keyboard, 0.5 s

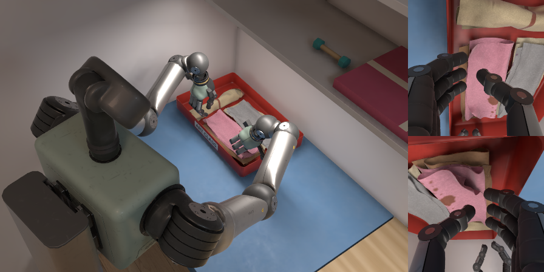R 147 1265 1160, -26 85 46, -84 4 -54, 15, tips 0 -10 145, 23 19 146, 0 22 146, -23 20 147. L 15 1235 1322, 13 99 10, 80 -17 58, 13, tips 0 10 145, 23 -20 147, 0 -21 146, -23 -20 147. Base. Camera 1349, 0 73 69, 100 -1 0

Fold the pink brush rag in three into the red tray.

R> a7 r17 s8 i2 l4 x1 L> x1
